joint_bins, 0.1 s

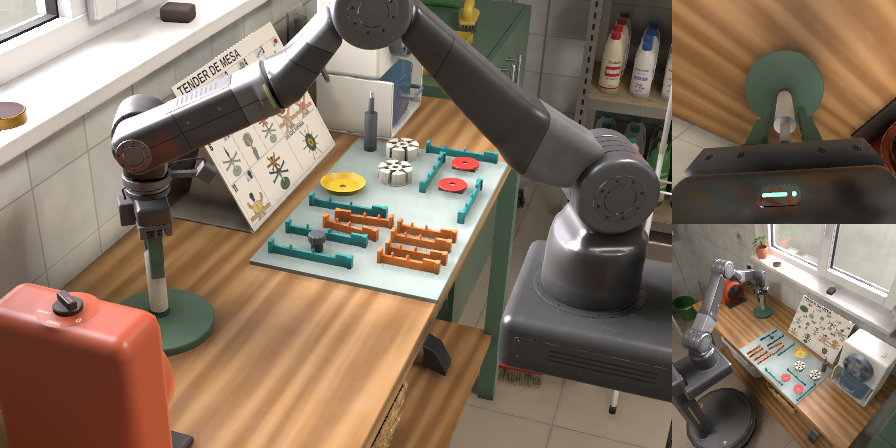R joints -25 59 55 0 66 166, 684 215 114, 0 0 -100, -62 78 0, 38. Torso joints 537. Base. Camera 1 1255 859, 31 -82 -49, -94 -35 1

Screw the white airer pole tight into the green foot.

128 128 128 128 128 92 88 128 128 128 128
